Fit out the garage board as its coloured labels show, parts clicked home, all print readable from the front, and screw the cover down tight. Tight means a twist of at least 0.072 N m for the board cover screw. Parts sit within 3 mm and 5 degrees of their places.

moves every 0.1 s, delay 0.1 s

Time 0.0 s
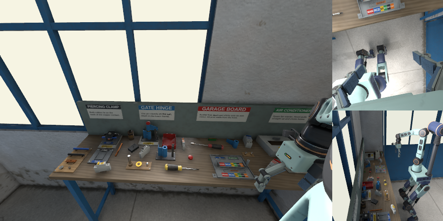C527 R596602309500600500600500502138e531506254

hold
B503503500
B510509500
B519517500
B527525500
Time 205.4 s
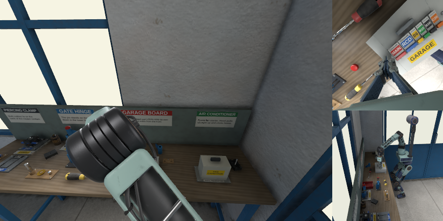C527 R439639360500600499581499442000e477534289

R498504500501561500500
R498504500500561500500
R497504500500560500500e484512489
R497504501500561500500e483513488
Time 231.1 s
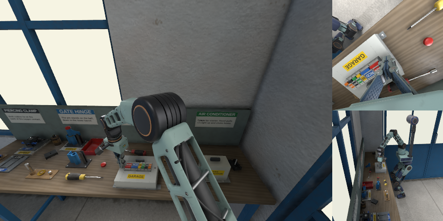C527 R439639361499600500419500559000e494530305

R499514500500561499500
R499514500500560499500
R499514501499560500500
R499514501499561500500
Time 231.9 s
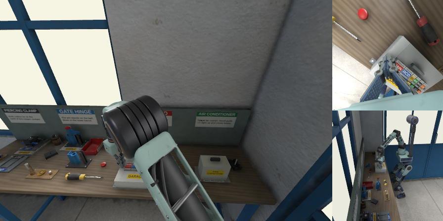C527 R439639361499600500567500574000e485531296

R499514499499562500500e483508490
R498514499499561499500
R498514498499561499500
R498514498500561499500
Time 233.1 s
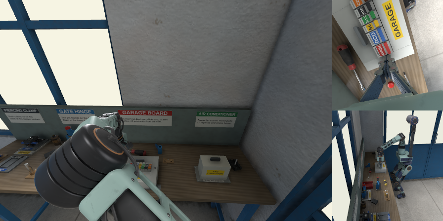C527 R439640361499600499461499408000e466541283

R495513499500536499500
R496513500500514500500
hold
hold
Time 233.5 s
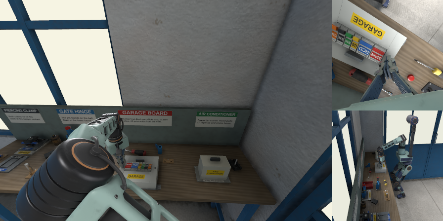C527 R439640361500600500426500433000e464543281

R496503500
R496495500499497500500
R496493499500476501500
R500495500501454501500
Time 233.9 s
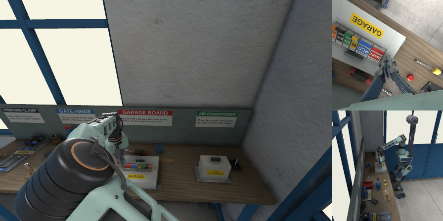C528 R439639360500600499427500431000e465543280

R500498500500443500500
R500500501500440500500e511491508
R500500500500440501500
R500500499500441501500
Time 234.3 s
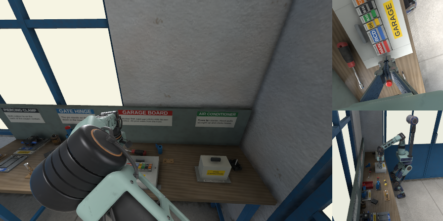C527 R439638360500600500508500400000e471537284

R500500500501440500500
R500501501501440500500
R500500500500440500500
R500500500500441500500e511495509
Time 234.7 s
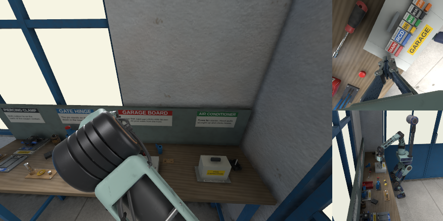C527 R439638360500600500583500444000e477533288

R500500500500440500500
R500501500500440500500
R500500501500440500500
R500500500500441500500
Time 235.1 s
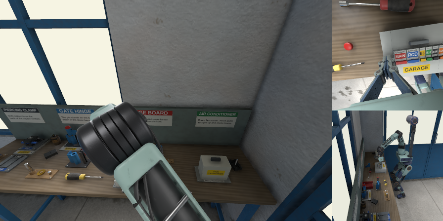C527 R439638360500600500598500520000e481531291

R500501499500441500500e510497508
R501501500500441500500
R500500500500440500500
R500500500499440500500
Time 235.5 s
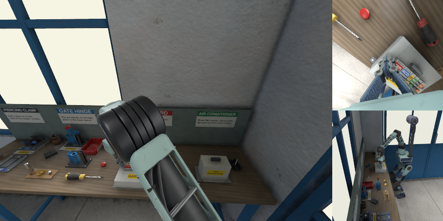C527 R439638360500600500536500593000e488529296

R500500500499441500500
R500501500500441500500e509499508
R500500500500441500500
R500501499500441500500
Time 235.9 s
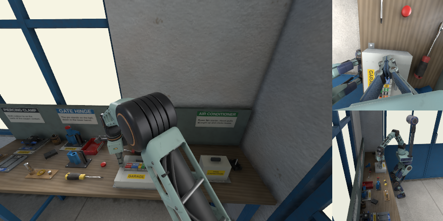C527 R439638360500600500449500586000e492529301

R501501500500440500500
R500500500500440500500
R500500500499440500500
R500501500499441500500e509501509
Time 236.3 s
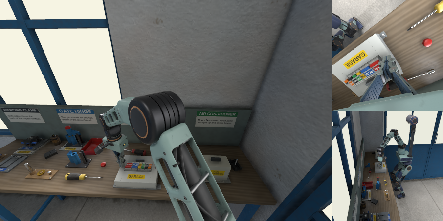C527 R439638360500600500403500525000e496529304

R500501500500441501500
R500501500500444501500
R501505501500466500500e509505512
R500510500500491500500e504506509
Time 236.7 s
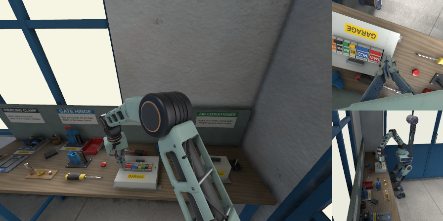C527 R439638360499600500419499442000e501530309

R500512499500523500500
R500515499500548500500
R499516499499559500500
R499516499499561500500
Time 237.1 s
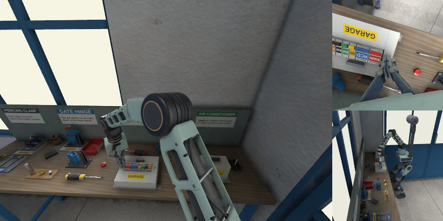C527 R439639361499600501404499474000e499531309

R499516499499561499500
R499515499499562499500
R498515499499562500500
R498515499499561500500e483503490
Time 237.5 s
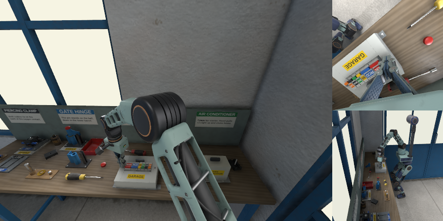C527 R439639361499600500419499559000e494530305

R498515499499561499500
R498515499499561499500
R498515498500561500500
R498515499500561500500
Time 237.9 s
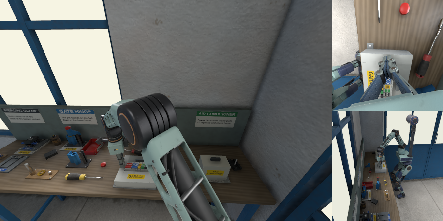C527 R439639361499600500484500599000e490530301

R497515499499562499500
R497515499499562499500e481508490
R496515500499561500500e481508489
R497515500500561500500
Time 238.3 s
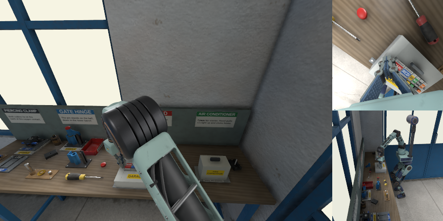C527 R439639361500600500575500566000e483531295

R497515500500561499500
R497515500499561499500
R497515500499561500500
R498514500500562500500
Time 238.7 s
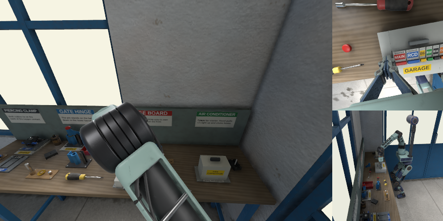C527 R439639361500600500599500483000e478533291

R498514499500562499500e481512488
R498514499499562499500e480514489
R498514499499561500500e482513490
R498514499500561500500
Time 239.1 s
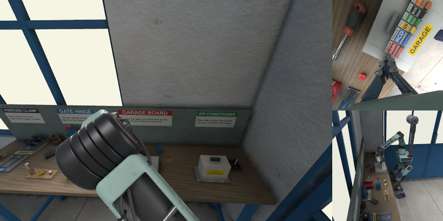C527 R439639361499600500547500412000e472536286

R498514499499561499500
R498514498499561499500
R497514498499562499500e480518489
R496514499500557500500e479520488
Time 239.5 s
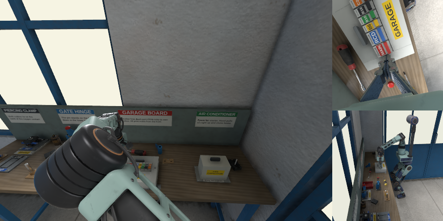C527 R439639361500600500472500404000e468539284

R496514499500537500500
hold
hold
hold
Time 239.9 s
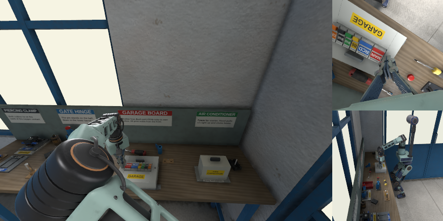C527 R439640361499600500426500432000e463543280

R496504500
R496496499499497500500
R496494499500477500500
R500495500501454500500
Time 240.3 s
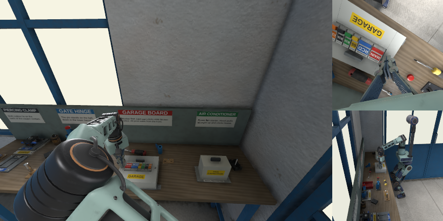C528 R439639360500600499428499431000e464543279

R500498501500442501500
R500500501500440501500e512490509
R500500500500440500500
R500500499500440500500
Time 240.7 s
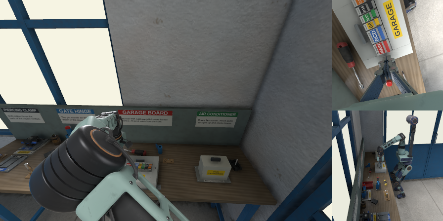C528 R439638360500600500497500400000e469538283

R500500500500441501500
R500500501500440501500
R500500500500440500500e511493508
R500500500501440500500
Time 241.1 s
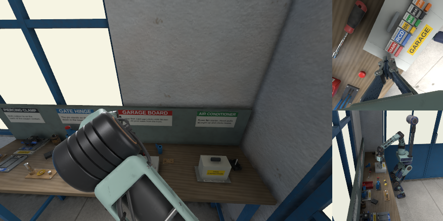C527 R439638360500600499583500444000e476533288

R500501500500440500500
R500501500500440500500
R500501500500441500500
R500500500500441500500e511496509
